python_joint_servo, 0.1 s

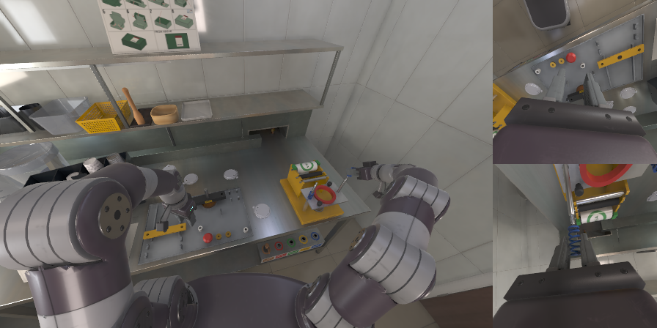R joints 46 29 44 47 58 48 -96, 565 -499 314, 72 18 -68, -25 97 0, 23. L joints 8 -16 41 113 0 42 -28, 322 222 302, 1 0 -100, 35 94 0, 36. Torso joints 849. Base. Camera 26 -1 879, 72 0 -69, 0 -100 0
right.servo_j([0.794, 0.503, 0.776, 0.824, 1.020, 0.844, -1.683])
right.gripper.move(0.023)
left.servo_j([0.133, -0.288, 0.723, 1.972, 0.003, 0.726, -0.488])
left.gripper.move(0.036)
torso.move(0.849)
base.move(0.000, 0.000, 0.000)

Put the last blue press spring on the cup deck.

right.servo_j([0.788, 0.513, 0.785, 0.818, 1.027, 0.827, -1.698])
right.gripper.move(0.000)
left.servo_j([0.133, -0.288, 0.724, 1.973, 0.003, 0.726, -0.488])
